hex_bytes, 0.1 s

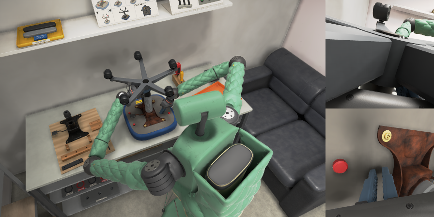R -45 1387 1224, -48 87 -15, -62 -46 -63, 11. L -129 1111 1235, 89 -7 46, 46 -1 -89, 49. Base. Camera 2251, -2 74 67, 100 3 0

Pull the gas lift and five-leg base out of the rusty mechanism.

7FD7FC803800800800E528087F87F88C8806807A3F7FF801803
